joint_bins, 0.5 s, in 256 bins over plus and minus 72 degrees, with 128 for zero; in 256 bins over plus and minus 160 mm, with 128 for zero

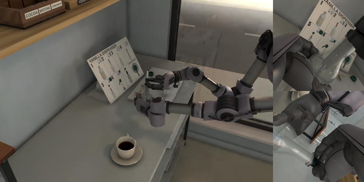R joints 11 0 114 41 -43 -124, 642 -200 997, 99 -17 1, 17 98 -2, 14, tips 10 31 123, 22 60 125, 5 60 125, -12 43 55, -28 41 51. L joints 55 -20 25 69 -49 -9, 648 -202 895, -27 -93 -26, -96 28 0, 57, tips 15 -10 124, 24 -82 125, 5 -83 125, -14 -84 122, -34 -77 109. Torso joints 400. Base. Camera 694 895 1694, 1 -82 -57, -100 -1 0

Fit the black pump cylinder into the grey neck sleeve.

130 128 130 126 125 131 0 128 128 128 128 128 128 128 128 128 128 128 128 128 128 128 131 128 123 131 129 125 113 128 128 128 128 128 128 128 128 128 128 128 128 128 128 128 128 128 128 128
